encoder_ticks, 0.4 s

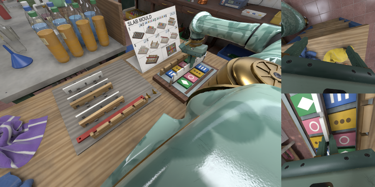R joints 108 108 -104 98 125 -116 -52, 253 -616 910, -18 2 -98, 97 -13 -18, 8. L joints 82 128 -72 117 135 -107 -10, 204 578 1013, 1 0 -100, 58 82 1, 110. Torso joints 285. Base. Head -48 54. Camera 137 -54 1310, 39 -44 -81, -74 -67 0
3278,3275,859,3167,3469,725,1452,8,2984,3500,1227,3382,3586,833,1934,110,285,0,0,2048,1503,2663

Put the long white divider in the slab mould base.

3280,3275,851,3165,3462,737,1441,0,2984,3500,1226,3382,3586,833,1934,110,285,0,0,2048,1503,2663
